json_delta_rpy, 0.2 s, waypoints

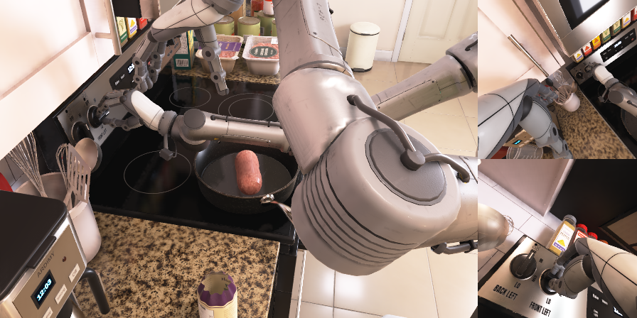R 978 -90 208, 93 0 -36, 36 -7 93, 8, tips 16 37 134, 25 61 135, 7 61 136, -11 61 131. L 675 126 448, 0 0 -100, -100 0 0, 104, tips 9 10 133, 25 -112 135, 7 -113 135, -11 -113 131. Camera 467 681 756, 17 -76 -62, -98 -21 0

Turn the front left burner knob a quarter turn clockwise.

{"right": {"position": {"x": 0.3, "y": 3.3, "z": -0.7}, "rotation": {"roll": -0.1, "pitch": 0.2, "yaw": 0.4}, "grip": 0.00, "thumb": {"thumb_x": 1.0, "thumb_y": 21.7, "thumb_z": -8.0}, "index": {"index_x": -1.9, "index_y": -11.5, "index_z": -4.5}, "middle": {"middle_x": -0.6, "middle_y": -8.8, "middle_z": -4.0}, "ring": {"ring_x": 0.1, "ring_y": -1.7, "ring_z": -0.6}}, "left": {"position": {"x": 0.1, "y": 0.6, "z": -0.3}}}
